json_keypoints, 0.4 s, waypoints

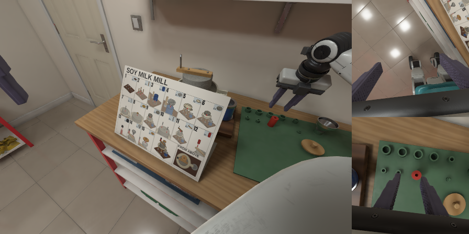R 319 -640 131, 19 -24 -95, -80 -59 -1, 44. L 416 146 373, 0 0 -100, 0 -100 0, 128. Base. Head -30 43. Camera 141 -42 492, 63 -37 -68, -50 -87 0
{"right": {"points": [296.8, -611.4, 245.3, 345.0, -620.7, 131.1, 293.3, -658.8, 130.5]}, "left": {"points": [415.6, 146.3, 492.8, 415.8, 72.3, 372.8, 415.8, 220.3, 372.8]}, "base": [0.0, 0.0, 0.000], "head": [-0.525, 0.752]}

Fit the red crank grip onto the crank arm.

{"right": {"points": [294.3, -630.1, 193.8, 342.5, -648.8, 80.9, 287.0, -681.1, 80.8]}, "left": {"points": [415.9, 146.2, 492.9, 416.1, 72.3, 372.8, 416.0, 220.3, 372.9]}, "base": [0.0, -0.1, -0.001]}
